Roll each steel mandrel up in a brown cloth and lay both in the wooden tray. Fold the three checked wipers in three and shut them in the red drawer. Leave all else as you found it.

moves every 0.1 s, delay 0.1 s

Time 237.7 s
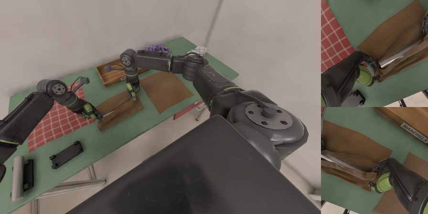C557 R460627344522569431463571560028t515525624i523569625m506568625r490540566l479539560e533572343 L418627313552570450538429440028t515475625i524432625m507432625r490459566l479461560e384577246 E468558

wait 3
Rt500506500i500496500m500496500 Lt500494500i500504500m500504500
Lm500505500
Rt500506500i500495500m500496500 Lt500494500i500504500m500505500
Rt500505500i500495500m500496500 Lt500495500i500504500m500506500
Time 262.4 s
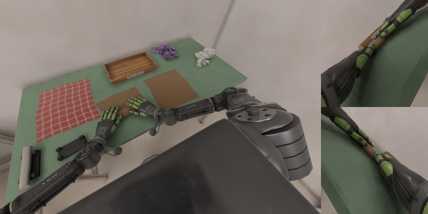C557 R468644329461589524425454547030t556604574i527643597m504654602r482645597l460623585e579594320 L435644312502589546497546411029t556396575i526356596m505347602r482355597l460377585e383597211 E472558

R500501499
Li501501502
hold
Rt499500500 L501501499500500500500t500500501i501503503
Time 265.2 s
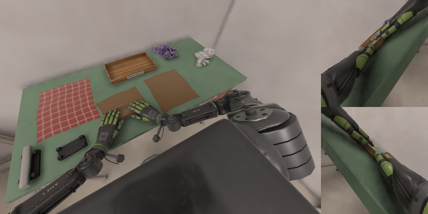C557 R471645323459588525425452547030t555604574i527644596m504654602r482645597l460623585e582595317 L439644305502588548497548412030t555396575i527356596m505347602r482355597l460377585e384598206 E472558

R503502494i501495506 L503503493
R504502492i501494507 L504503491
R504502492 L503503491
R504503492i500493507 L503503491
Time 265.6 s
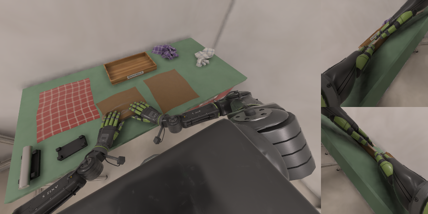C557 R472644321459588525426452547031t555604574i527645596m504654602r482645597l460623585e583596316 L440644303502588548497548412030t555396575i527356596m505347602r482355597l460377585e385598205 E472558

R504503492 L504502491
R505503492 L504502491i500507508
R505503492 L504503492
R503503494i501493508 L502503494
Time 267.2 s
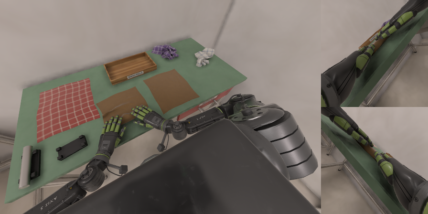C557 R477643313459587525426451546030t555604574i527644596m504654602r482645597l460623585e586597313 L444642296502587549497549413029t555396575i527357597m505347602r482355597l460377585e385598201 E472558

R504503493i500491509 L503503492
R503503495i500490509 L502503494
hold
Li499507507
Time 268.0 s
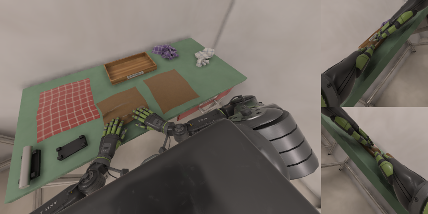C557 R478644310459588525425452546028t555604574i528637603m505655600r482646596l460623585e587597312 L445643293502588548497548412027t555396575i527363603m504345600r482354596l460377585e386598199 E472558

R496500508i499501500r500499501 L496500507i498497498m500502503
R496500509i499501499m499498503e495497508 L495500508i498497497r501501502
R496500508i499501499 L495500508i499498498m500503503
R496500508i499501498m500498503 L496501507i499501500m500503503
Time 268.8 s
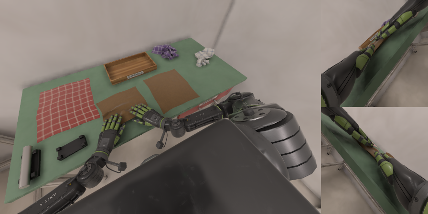C557 R475643316460588525425453546030t555604574i527644597m503653602r482645597l460623585e585596315 L442642299502588548497548412029t555396575i527358599m504347603r482355598l460377585e385598202 E472558

R496502508 L495505508i499501498r500499498
R496502508 L495505507i500500497m501501500
R496502508m501499501 L496505507i500499495m500500499r500499497
R496502508i499496504m501500501 L496505507i500499497m500500499r500499497e498499508
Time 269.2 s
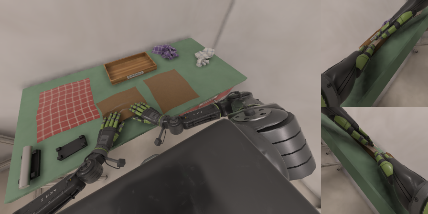C557 R473644319460588525425453546030t555604574i526646594m504652603r482645597l460623585e584596316 L441643301502588548497548413029t555396575i527356595m505348603r482355597l460377585e385598204 E472558

R496502507m500501500 L496504506r500499497e497498508
R496502507i500495506 L496503506i500500501m500499499r500499497
R496503507i500496505m500500499 L496503507i500501502r500500497
R496503508i500495506 L496503507i500502503r500499497
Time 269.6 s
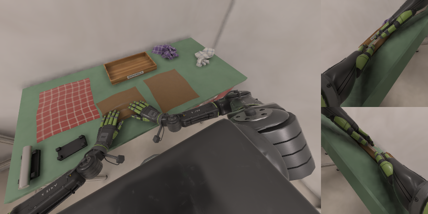C557 R471644322460588525425452546031t555604574i526646593m505653602r482645597l460623585e582595317 L439643305502588548497548412031t555396575i527354591m505347602r482353595l460377585e384597206 E472558

R497502506i500493508 L497502506i500502504r500500499
R499502503i500492509m500501500 L498501503i500503505r500502503
Ri500492509
Ri500492509 Li500505507
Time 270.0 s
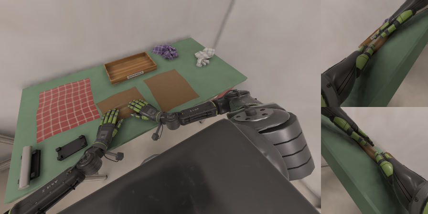C557 R470644324459588525425452546031t555604574i527646594m505654601r482645597l460623585e582595318 L438644307502588547497547412031t555396575i527353591m505347601r482354595l460377585e384597207 E472558

Ri500491510 Li500505508
Li500507509
Ri500491510 Li500508510
hold
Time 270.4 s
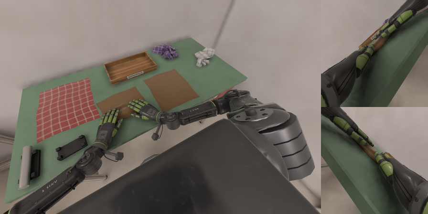C557 R470644324459588525426452546031t555604574i527645595m505654602r482645597l460623585e581595318 L438644307502588548497548412031t555396575i526353593m505347602r483355597l460377585e384597208 E472558

Li500508509
Ri500491510
R501503498 L501503497i501509509
R503503495i500490510 L502503495i501509509
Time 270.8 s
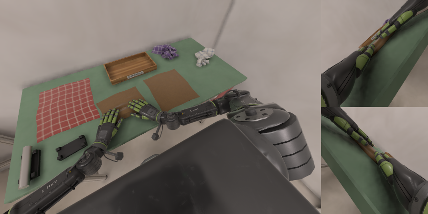C557 R470644324459588525426452546030t555604574i527644596m505654602r482645597l460623585e581595318 L438643307502588548497548412031t555396575i526355595m505347602r483355597l460377585e384597207 E472558

R504503493 L503503492i501509509
R505503492 L504502491i501509510
R505503492 L504502491i500509510
R505503492i501491509e500498501 L504503492
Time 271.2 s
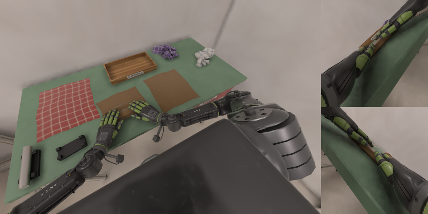C557 R472643322459587525426452546030t555604574i526643597m505654602r482645597l460623585e582596317 L439643305502588548497548412030t555396575i527356596m505347602r483355597l460377585e384597206 E472558

R505503492 L504503492
R504502493 L504502492
R504502492 L504503492i500509509
R504502492 L504503492i500509509
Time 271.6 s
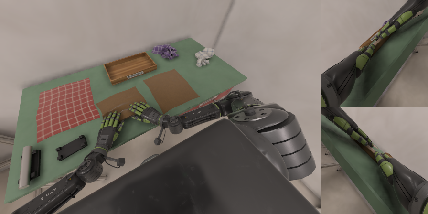C557 R473643319459588525426452546030t555604574i527643598m505654602r482645597l460623585e583595316 L441642302502588548497548413030t555396575i527356597m505347602r483355597l460377585e384598204 E472558

R504503493i500492508 L503503493i500509509
L501503496
Ri500493507
hold
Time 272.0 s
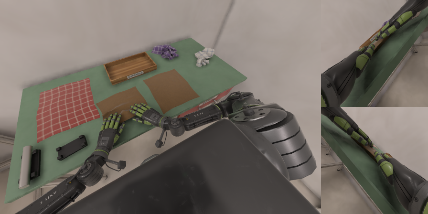C557 R474643317459588525426452546029t555604574i527642598m505654602r482645597l460623585e584596316 L442642300502587549497549413029t555396575i527358598m505347602r483355597l460377585e385598203 E472558

Li499507507
R500500500 L499500500
R500492500i499493506 L500493500
R500484500i499494506 L500486500i500506506
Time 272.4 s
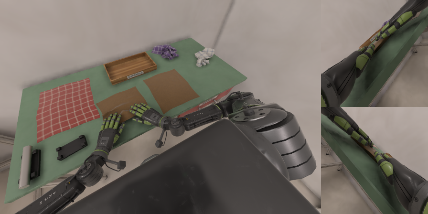C557 R474642317459588525425452546029t555604574i528641599m505654602r482645597l460623585e584596315 L442641299502588548497548412028t555396575i527359600m505347602r483355597l460377585e384597203 E472558

R500478500499501499500i499498502 L499479500498499500500i500503503e493491507
R499474500498502499500i500504497 L499475501498497499500i500497497e493492510
R498472501497504498500i500506494 L500473502497496499500i500494494
R497471503497505498500i500505494 L501472504497495499500i500494494
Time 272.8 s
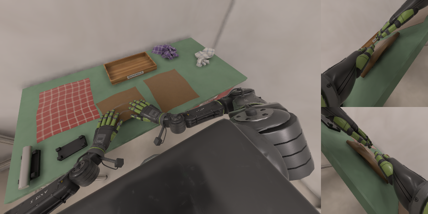C557 R474634316461589524426454548027t555604574i527638603m505654602r482645597l460623585e584593318 L441634299502589546499546411026t555396575i527363603m505347602r482355597l460377585e382594205 E472558

R495471503497506498500e485496513 L500471506497494498500i500496496
R494472503497506498500e482496514 L500473507497494498500
R494473504497505498500e482497513 L500474508497495498500
R494475505497505499500e482497512 L499476508497495499500
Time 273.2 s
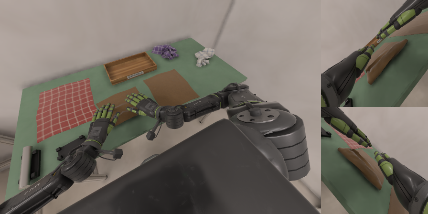C557 R472621318466591523429459558030t555604574i527643597m505654602r482645597l460623585e578591323 L441621302500591541509541409030t555396575i527356597m505347602r482355597l460377585e381594212 E472558

R494478505498504499500 L499482507497496499500
R494484504498503499500 L500491504
R497492501
hold
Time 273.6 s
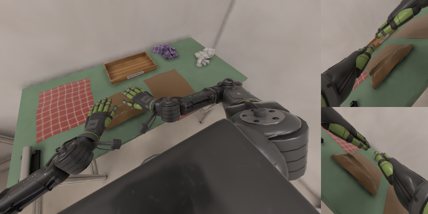C557 R470613320469593521432463563030t555604574i527643597m505654602r482645597l460623585e571590327 L441615304500593538513537408030t555396575i527356597m505347602r482355597l460377585e382594219 E472558

hold
hold
hold
R500499500
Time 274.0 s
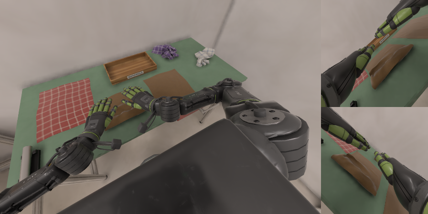C557 R470613320469593521432463563030t555604574i527643597m505654602r482645597l460623585e571590328 L441615304500592538513538408030t555396575i527356597m505347602r482355597l460377585e382594220 E472558

Lt507504503i500503504m500501502r500500501
Lt522527516i499512512m500510509r500513511l500505505
Lt518556535i498522519m501522518r503564522l504529518
Lt488580544i498528520m502536519r506597493l513569509
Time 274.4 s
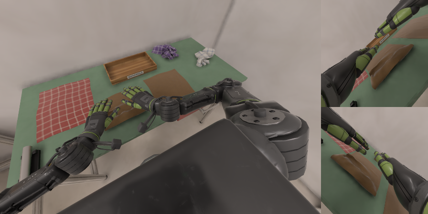C557 R470613320469593521432463563030t555604574i527643597m505654602r482645597l460623585e571590328 L441615304500592538513538408034t565404580i526361602m505350605r483358601l460378586e382594220 E472558

Lt442588532m502535513r507581456l517575475
Lt444561514i499515507l511549458
Lt468530500i499509503m500510501l507513468
Lt493512497i500505502r501501493l504501490
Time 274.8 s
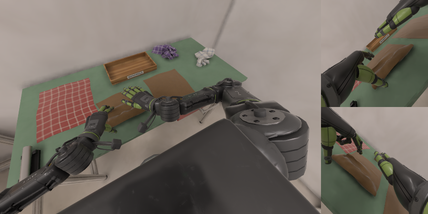C557 R470613320469593521432463563030t555604574i527643597m505654602r482645597l460623585e571590328 L441615304500592538513538408096t523505625i524392623m507392625r490460572l477462567e382594220 E472558

Lt494505499i500501501r500500495l501499496
Rt507495503i500497504m500499501
Rt522474517i499488513m500492508r501483514l501496504
Rt518444535i498479520m501478517r503439523l504469518
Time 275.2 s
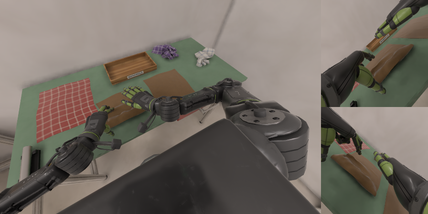C557 R470613320469593521432463563031t560601576i527641599m505653603r482644598l460622586e571590328 L441615304500592538513538408096t516513623i524394624m506394625r490460567l478461560e382594220 E472558

Rt488419545i498472520m502462520r506405494l513430508
Rt442411533i499480513m501464514r507421456l517426474
Rt445439514i499488506r499461450l510453459
Rt468471500i499492504m500491501l508488471
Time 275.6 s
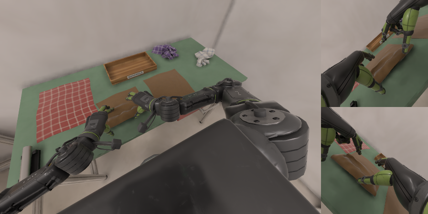C557 R470613320469593521432463563090t538507626i525613621m506611625r488542583l473542581e571590328 L441615304500592538513538408096t515512623i524394624m506394625r490460566l478461560e382594220 E472558

Rt488489497r501499493
Rt494498499i500495502m500498500r501500497l501501495 Lt500498501i500501501m500502501
Rt495514501i500483502m500488500 L501500499t500487501i500512501m500513500
R500500499500500501500t498515501 L501501500501500499500t500488501i500513501
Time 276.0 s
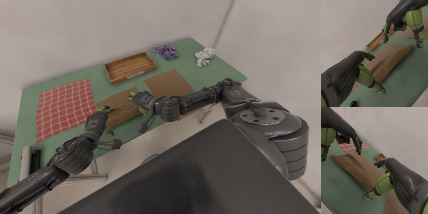C557 R470613320469593521432463563096t516490624i524604625m506605625r490540567l478539561e571590328 L441615304500592538513538408096t515511624i524396625m506395625r490460566l478461560e382594220 E472558

R500501499500501502500t499512500i500488500m500489500 L501501501t500487500i500513500m500512500
R500502500499501502500t500509500i500490500m500488500 L500501501501500499500t500488500i500512500m500512500
R499502500499500502500t500512500i500489500m500488500 L500502501502500498500t500487500i500512500m500512500
R499502500499500502500t500513500i500489500m500488500 L500503501502499498500t500486500i500512500m500512500
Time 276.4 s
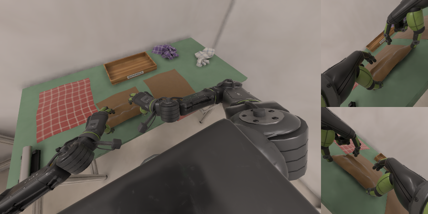C557 R469614321467592520433462564064t515508625i524585626m506588626r490540566l478539560e572590327 L441616305502592539514539409063t515493624i524415625m506414625r490460566l478461560e382594219 E472558

R499503500499500503500t500510500i500489500m500488500 L501503501502499498500t500488500i500512500m500512500
R498503500t500509500i500488500m500488500 L501502501502500498500t500490500i500512500m500512500
R499502500500501503500t500509500i500494500m500487500 L500502501501500498500t500491500i500511500m500512500
R498502500499501503500t500505500i500493500m500494500 L500503501501500498500t500492500i500506500m500505500
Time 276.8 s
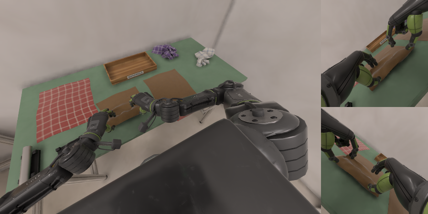C557 R469615321464591519434461564038t515520625i524572626m506575626r490540566l478539560e573591326 L441617306504591542516541410037t515479624i524428626m506427625r490460566l478461560e382595217 E472558

R499502501499500503500t500504500m500495500 L501503501502499498500t500497500i500503500m500504500
R499503500499500502500t500503499i500497499m500498499 L501502501502499497500t500501500m500501500
R499503500499501502500t501510497i499495498m500494498r500500498l501500498 L501502501t500496499i500503499m500504499r500500499l501500499
R498502500499500503500t500502500i500500499m500499500r500500499l501500500 L500502501501500498500t500499500i500501500m500501500l501500500
